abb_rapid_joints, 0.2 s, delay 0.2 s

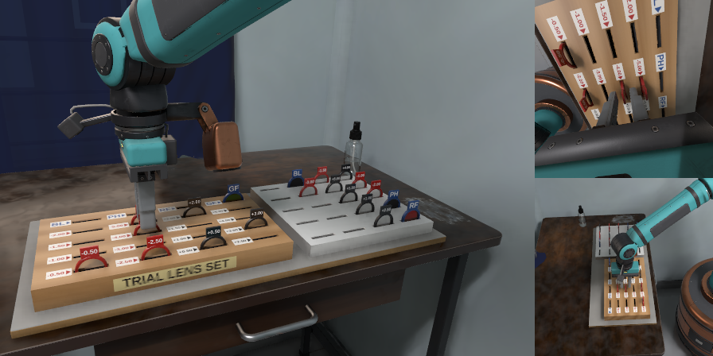R joints -24 5 109 0 66 113, 628 252 70, 0 0 -100, 100 1 0, 22. Camera 68 317 338, 85 -39 -35, -40 -92 4
MoveAbsJ [-23.9,5.2,108.8,0.1,66.0,113.2], vmax, fine, tool0;
g_MoveTo 22.1;

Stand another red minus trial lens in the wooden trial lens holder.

MoveAbsJ [-23.8,4.8,107.8,0.0,67.5,113.1], vmax, fine, tool0;
